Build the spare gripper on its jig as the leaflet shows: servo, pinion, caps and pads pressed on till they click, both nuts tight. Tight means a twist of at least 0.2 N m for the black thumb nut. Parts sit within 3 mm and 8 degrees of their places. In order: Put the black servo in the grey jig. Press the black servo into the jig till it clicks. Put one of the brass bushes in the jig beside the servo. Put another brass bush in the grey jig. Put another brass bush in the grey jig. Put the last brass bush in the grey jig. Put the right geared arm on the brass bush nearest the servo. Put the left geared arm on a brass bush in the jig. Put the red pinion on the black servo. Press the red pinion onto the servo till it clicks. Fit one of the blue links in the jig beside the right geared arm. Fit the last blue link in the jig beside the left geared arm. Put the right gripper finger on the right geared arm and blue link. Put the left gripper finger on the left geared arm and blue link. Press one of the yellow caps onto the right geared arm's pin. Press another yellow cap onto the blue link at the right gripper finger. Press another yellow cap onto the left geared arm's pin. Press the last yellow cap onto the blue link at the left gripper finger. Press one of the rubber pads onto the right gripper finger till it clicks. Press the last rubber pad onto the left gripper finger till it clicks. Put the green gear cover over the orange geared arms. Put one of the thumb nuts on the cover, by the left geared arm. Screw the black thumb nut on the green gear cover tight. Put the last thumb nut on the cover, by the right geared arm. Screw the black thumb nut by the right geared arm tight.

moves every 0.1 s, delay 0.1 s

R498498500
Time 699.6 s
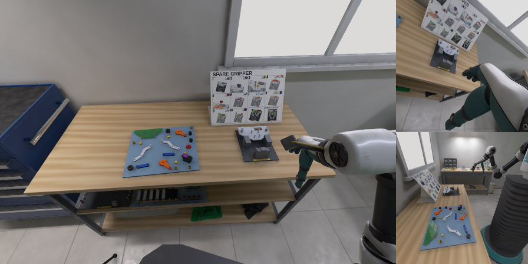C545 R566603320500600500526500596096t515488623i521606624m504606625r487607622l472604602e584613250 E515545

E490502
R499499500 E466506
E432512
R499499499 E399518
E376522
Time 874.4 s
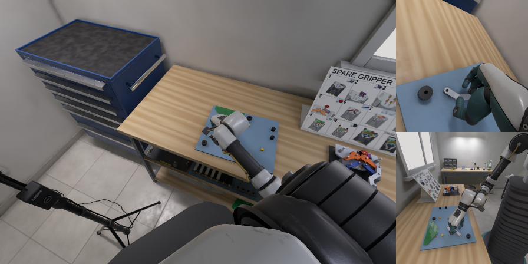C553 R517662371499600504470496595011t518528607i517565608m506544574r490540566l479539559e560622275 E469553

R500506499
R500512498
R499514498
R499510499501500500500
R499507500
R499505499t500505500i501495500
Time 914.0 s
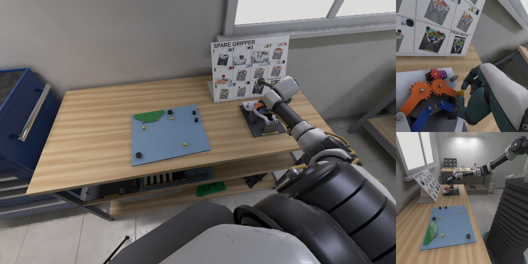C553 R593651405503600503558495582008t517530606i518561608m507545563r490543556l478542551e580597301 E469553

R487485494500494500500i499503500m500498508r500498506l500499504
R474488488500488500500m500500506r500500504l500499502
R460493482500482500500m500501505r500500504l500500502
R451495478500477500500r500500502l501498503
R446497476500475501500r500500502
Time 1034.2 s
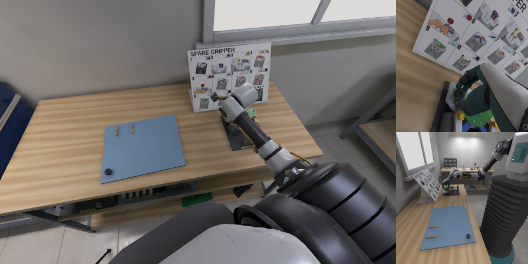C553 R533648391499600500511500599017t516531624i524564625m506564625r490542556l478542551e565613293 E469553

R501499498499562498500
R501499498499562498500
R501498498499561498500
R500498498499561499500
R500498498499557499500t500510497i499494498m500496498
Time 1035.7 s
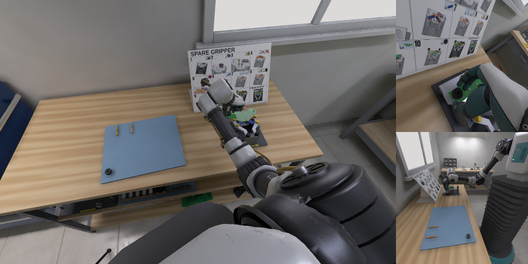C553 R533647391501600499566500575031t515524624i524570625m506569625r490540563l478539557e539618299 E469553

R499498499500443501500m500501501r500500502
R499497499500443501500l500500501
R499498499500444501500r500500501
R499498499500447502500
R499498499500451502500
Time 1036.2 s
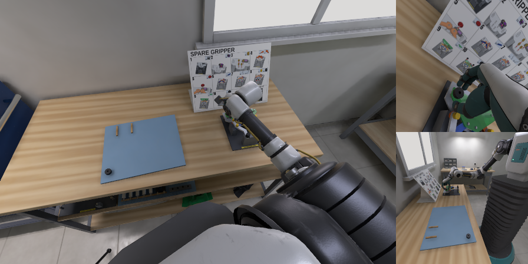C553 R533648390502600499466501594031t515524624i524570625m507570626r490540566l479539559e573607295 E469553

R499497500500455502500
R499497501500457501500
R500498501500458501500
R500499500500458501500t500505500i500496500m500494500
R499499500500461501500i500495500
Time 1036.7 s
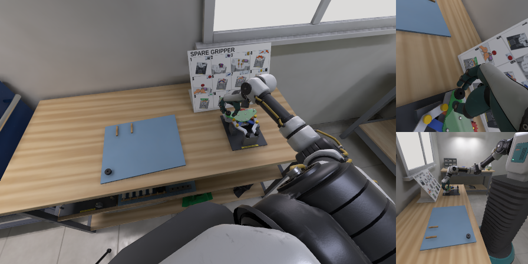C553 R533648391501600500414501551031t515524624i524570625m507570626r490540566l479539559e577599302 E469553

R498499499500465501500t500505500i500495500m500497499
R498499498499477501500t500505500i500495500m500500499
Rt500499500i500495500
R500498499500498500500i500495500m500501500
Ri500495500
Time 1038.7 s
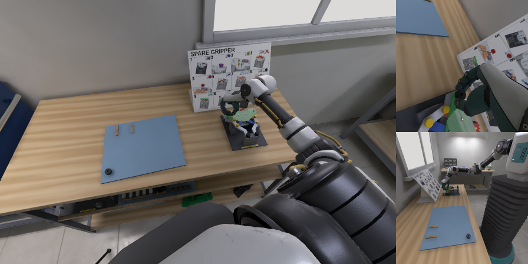C553 R533648391499600500421500561017t513531624i524560625m507566625r490541557l478541551e577599302 E469553

Rt507517494m499491496
R500498500
hold
R500498500501503500500t507523492i498490496m499488495
R500498500501508500500t507526491i498488496m499487495
R500498501501512500500t507526490
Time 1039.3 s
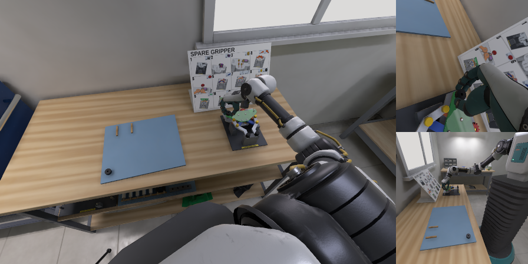C553 R533648390500600500420500560016t514531624i524560625m506565624r490543556l478542550e577599301 E469553

R500498502500515500500
R500498503500516499500m500486494
R500498503500516499500
R500498503501514499500
R501498503501511500500
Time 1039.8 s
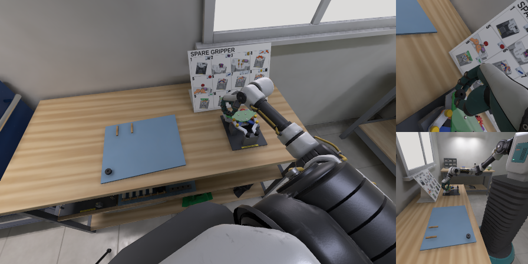C553 R533648391500600500437500578016t514531624i524559625m506565625r490543556l478542550e577602299 E469553

R501498502501508500500
R501498502501506499500
R500498502500506499500
R500497502500506499500
R501497502501506500500
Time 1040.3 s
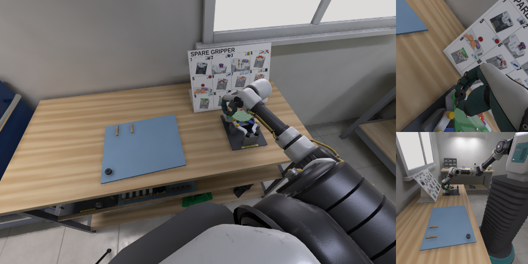C553 R532648391500600500446500584016t513531624i524559625m506565625r490543556l478542550e576604297 E469553

R501498502501506500500
R501498501500506499500t509527489i497490496
R501497501500506499500
R501497501500506499500
R501498502501506500500
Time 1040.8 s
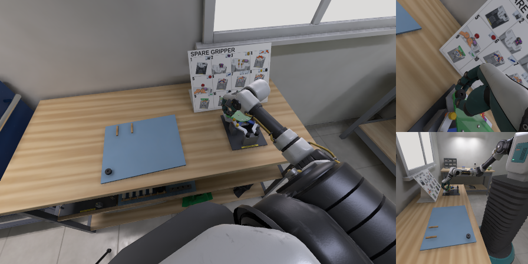C553 R533648391500600500453500588016t513532624i524559625m506566625r490543556l478542550e575605296 E469553

R501497501501506500500
R500498499500499500500
Rt511526490
hold
hold
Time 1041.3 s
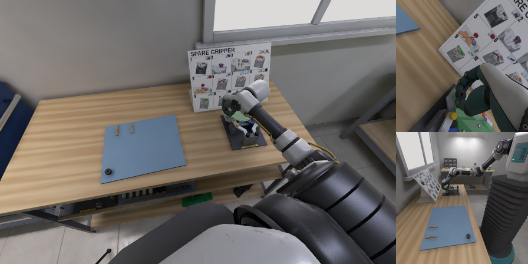C553 R532648391500600500454500589016t513532624i524559625m506566625r490543556l478542550e575605296 E469553

hold
R499498499500496499500t507517494i498493497m500490496
R500498499500492499500t502504499i500498499m500497499
R500498500500493500500t500498500i500502500m500501500
Rt500497500i500503500m500503500
R499496499t500493500i500509500m500507500r500500501l500500501
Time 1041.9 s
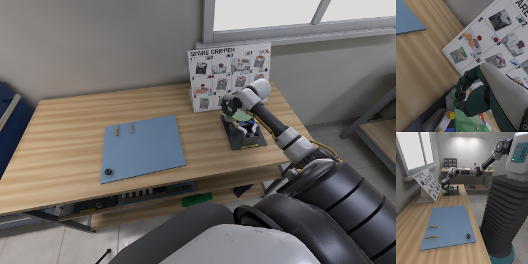C553 R532648391500600500446500584020t513529624i524561625m506568625r490543556l478542550e576604297 E469553

R499493499t501493500i500510500r500500503l500498504
R499487499t501496500i499508500m500502500r500499503l501498506
R498481497500499500500i499502500m500497500r500498506l500499503
R491481490500496500500r500499504l501498503
R483487481500491500500r499500504l501498503
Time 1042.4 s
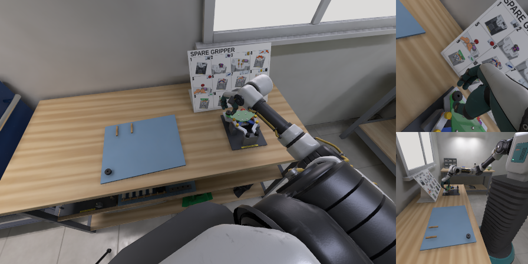C553 R532643390500600500446500584032t514523624i524570625m506571625r490541561l478540555e578602298 E469553

R473496471500486500500r500500502l501499503
R466504464500482500500r500500502
R463512461500481500500r500500502
R463517462500481500500l500500501
R464520464500481500500r500499501
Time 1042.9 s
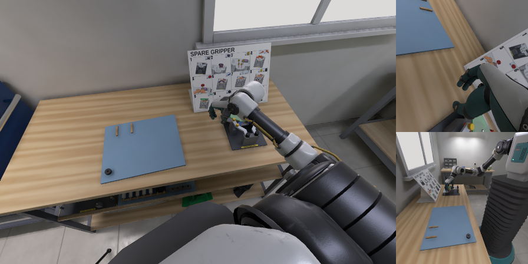C553 R516645373501600500423500564031t514523624i523570625m506570625r490541565l479539559e576608291 E469553

R465521464500482500500t501498500i500502500m500502500r500499501
R472519470500485500500
R478516476499488500500
R487509487499493500500
hold
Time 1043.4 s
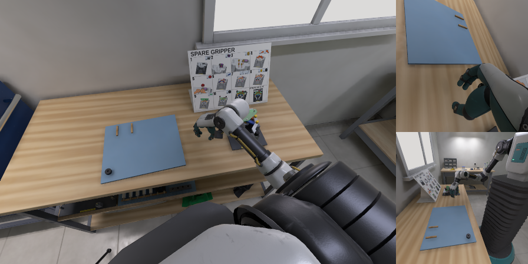C553 R503654360501600500411501545035t515521624i524572625m506572625r490540566l479539559e565617284 E469553

R499499499
hold
hold
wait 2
R498499501
hold
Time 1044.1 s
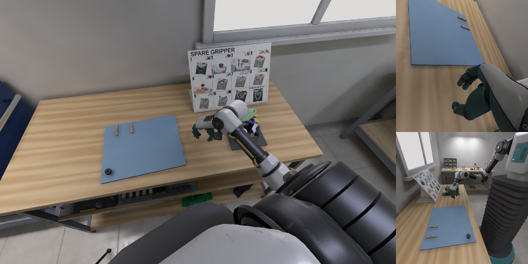C553 R503655360501600500410501544035t515521624i524572625m506572625r490540566l479539559e564618283 E469553

hold
hold
B500500502
B500500508
B500500518
R499499500 B500500530
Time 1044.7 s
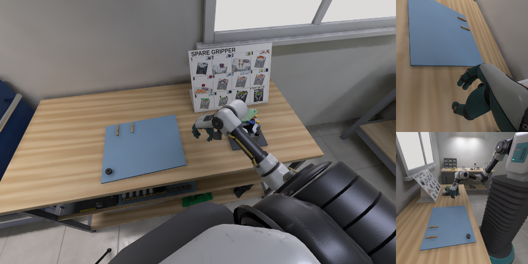C553 R502655360501600500410500544035t515521624i524572625m506572625r490540566l479539559e563619284 E469553

B500500541
B500500552
B500500561
B500500569
B500500574
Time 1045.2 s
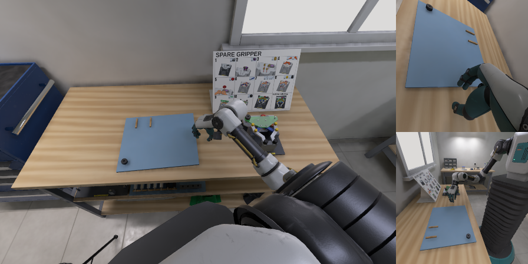C553 R502655360501600500410501544035t515521624i524572625m506572625r490540566l479539559e562619285 E469553

B500500579
B500500582
B500500584
B500500583
B500500581
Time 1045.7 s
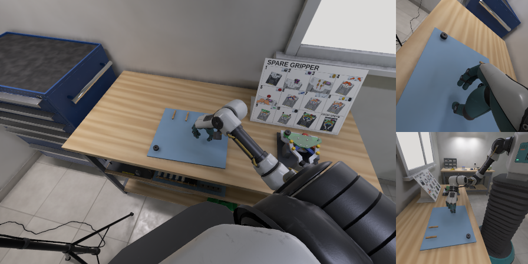C553 R502655360501600500410501544035t515521624i524572625m506572625r490540566l479539559e563619283 E469553

B500500579
B500500574
B500500566
B500500559
B500500549
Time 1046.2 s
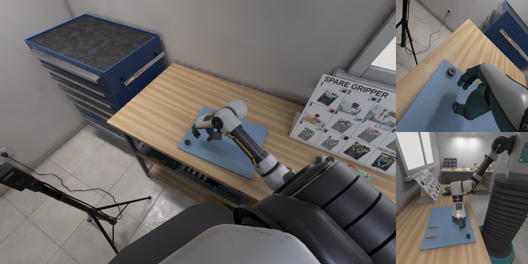C553 R502655360501600500410501544035t515521624i524572625m506572625r490540566l479539559e562619285 E469553

B500500539
B500500528
B500500517
hold
hold
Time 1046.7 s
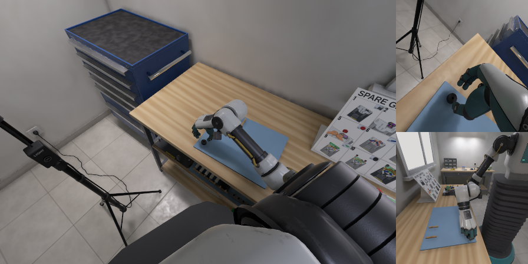C553 R502655360501600500410501544035t515521624i524572625m506572625r490540566l479539559e563619283 E469553

hold
hold
hold
R502502499
R504505499
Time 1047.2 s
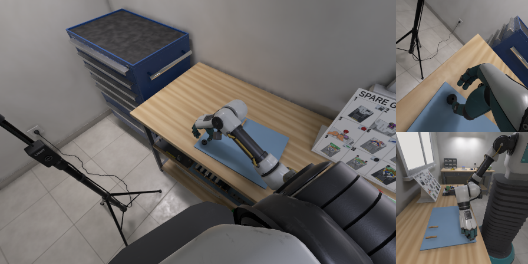C553 R503655360501600500410501544035t515521624i524572625m506572625r490540566l479539559e564618283 E469553

hold
hold
R499499499
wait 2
R499505499500501501500
R498511498
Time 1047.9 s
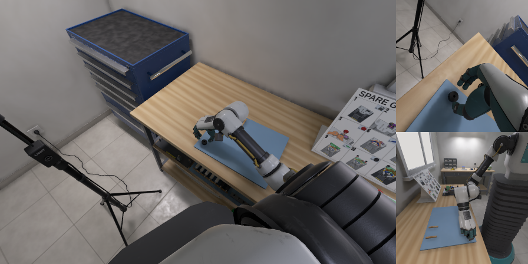C553 R504657360500600500410500544035t515521624i524572625m506572625r490540566l479539559e564618283 E469553

R499513498
R499510499
R499507500
R499504500t500504500i500497500m500496500
R499501500
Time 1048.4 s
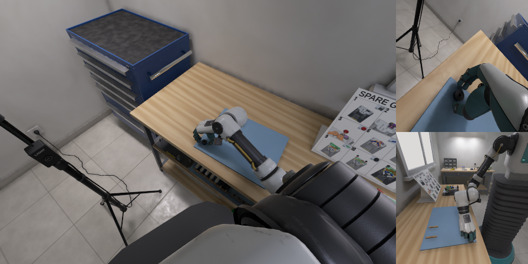C553 R503663360500600500411500545035t515521624i524572625m506571625r490540566l479539559e563620281 E469553

Rt500504500i500497500m500496500
R499500499t500503500i500497500m500496500
Rt500503500i500497500m500496500
Rt500503500i500497500m500496500
Rt500503500i500497500m500496500
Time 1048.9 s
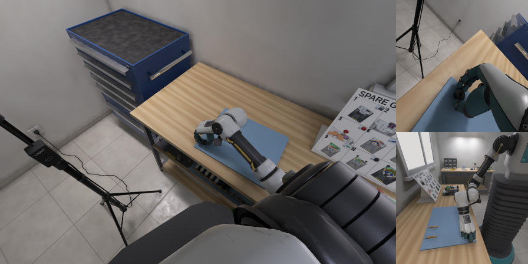C553 R503663360500600500411500545024t515527624i523566625m506565625r490540566l479539559e562620280 E469553

Rt500498500i500497500m500501500
R500498500i500497500m500501500
R500495500i500497501
R499490500i500497500
R499481499i500496500
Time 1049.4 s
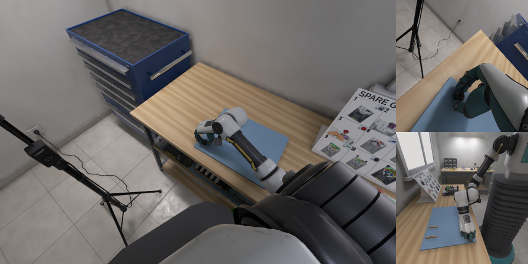C553 R504662360500600500411500545023t515525624i524562626m506565625r490540566l479539559e562620281 E469553

R499471499i500495500
R499460499i500496500
R499454500i500495500
R499457500i500495500
R499466499i500495500
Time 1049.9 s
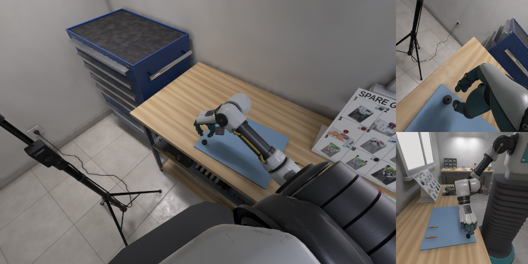C553 R503643360500600500411500545019t515525624i524555626m506565625r490540566l479539559e570613287 E469553

R499480499t500504499i500498499m500498499
Rt501512498i499496498m500494498r500500498l500501498
Rt500504500i500498500m500495500r499500500l500501500
Rt499502501r500500501l500500501
Rt499501501m500497501r500500501
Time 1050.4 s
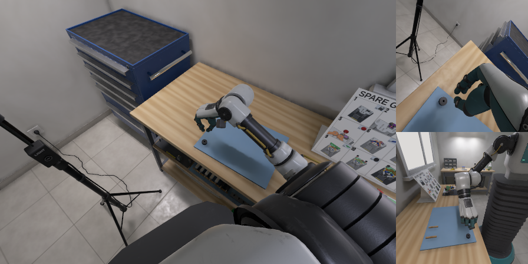C553 R503638360500600500411500545008t516532623i523550625m506560625r490540565l478539559e572611290 E469553

Rm500496500
Rt500505500m500495500
Rt500504500m500495500
R499499499t500500501i500503500m500501500
R499505499t500487500i500520500m500517500
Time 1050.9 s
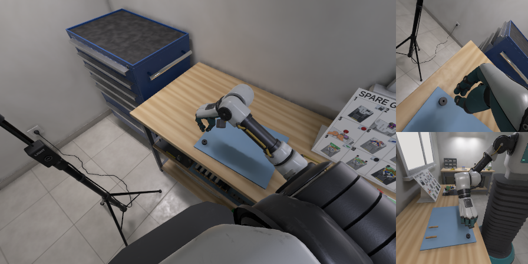C553 R503639360500600500411500545001t515536624i524550625m506554625r490540566l478539560e572611290 E469553

R499515499t500486500i501520500
R499526500i500516500m500513500
R500534500t500495500i500507500
R500534500
R500528499
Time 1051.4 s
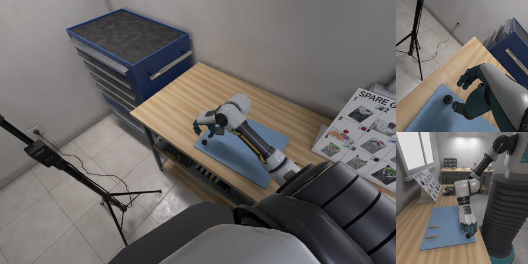C553 R504652360500600500411500545035t515522624i524571625m506572625r490540566l478539560e567616284 E469553

R499517499
hold
R499500500
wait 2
R499505500500499500500
R499511500
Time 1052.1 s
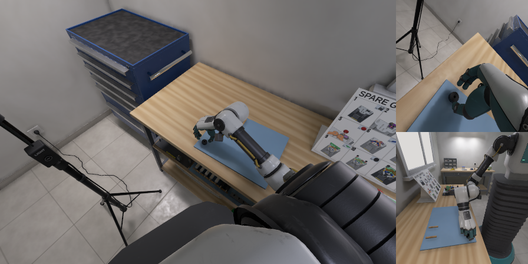C553 R504657360500600500411500545036t515521624i524572625m506572625r490540566l478539560e565618283 E469553

R499512499
R499509499
R500507499
R499504499t500506500i500495500m500495500
R499502499
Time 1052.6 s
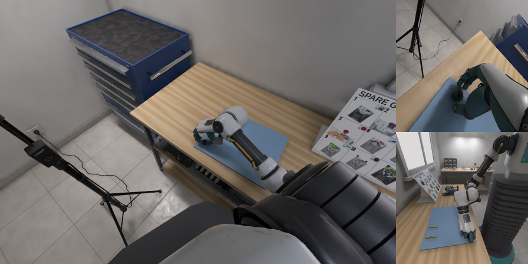C553 R504662360500600500410500544035t515522624i524572625m506572625r490540566l478539560e563620281 E469553

Rt500505500i500495500m500495500
R500500500t500505500i500495500m500495500
Rt500504500i500495500m500495500
Rt500504500i500494500m500495500
Rt500499500i500494500m500500499
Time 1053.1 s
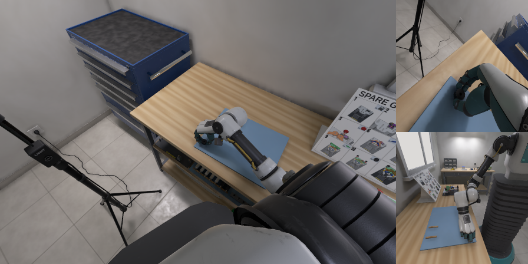C553 R504663360500600500410500544021t515528625i524564626m506565626r490540566l478539560e563620281 E469553

Rt500507498i499497499m500497498r500500499l501500499
R499498499t501515496i499496498m500494498r500500497l501500497
R499495499t502516495m500494498
R499490499t501514496i499495498r500500497l501500497
R499480500i499494498m499492497r500500497l501500497
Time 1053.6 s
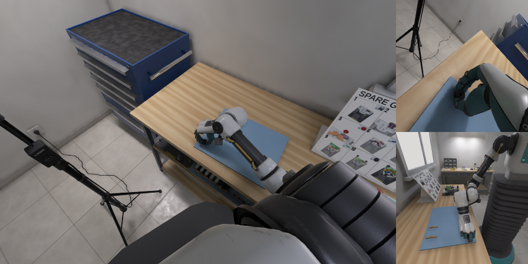C553 R504662360500600500410500544018t516531624i524562625m507565625r490540564l479539557e563619281 E469553

R499471500r500500497
R499459500r500500497l500500498
R499452499r500500497l500500498
R499454499
R499464499i498493498m500491497r500501498l500501498
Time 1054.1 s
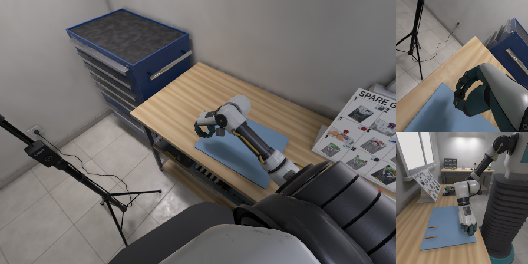C553 R504644360500600500410500544018t516531624i524562625m506565625r490540559l479539553e571613288 E469553

R499480499t501515496i498492498r500501498
R499491500l500501499
Ri499493498r500501499l500501499
hold
hold
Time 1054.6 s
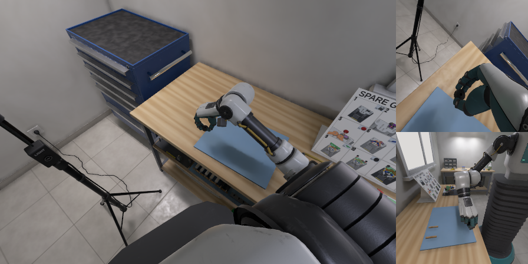C553 R504637360500600500410500544017t515530624i524561625m506564625r490541557l478541551e573610290 E469553

Rr499501499l500501500 B500500498
B500499492
B500498483
B500497473
B500496464
B500494456
